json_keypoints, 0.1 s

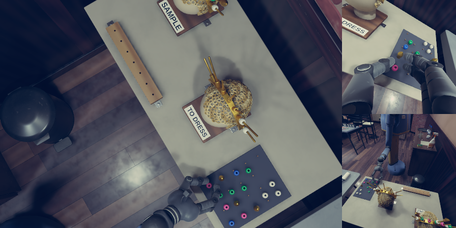R 464 -865 58, 41 -67 -62, -67 -68 30, 21, tips 0 -22 177, 15 21 178, -15 21 178. Base. Camera 575 -757 1520, 9 1 -100, -2 -100 -1
{"arm": {"points": [415.5, -785.1, 132.3, 477.8, -851.6, 51.6, 450.6, -879.3, 63.7], "thumb": [0.0, -22.1, 177.0], "index": [15.2, 20.9, 177.9], "middle": [-15.2, 21.1, 178.1]}, "base": [0.0, 0.0, 0.000]}

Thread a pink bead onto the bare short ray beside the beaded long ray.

{"arm": {"points": [416.2, -785.9, 118.4, 478.5, -852.5, 37.8, 451.4, -880.1, 49.8], "index": [15.2, 21.3, 178.1], "middle": [-15.2, 21.0, 178.2]}, "base": [0.2, 0.0, 0.000]}
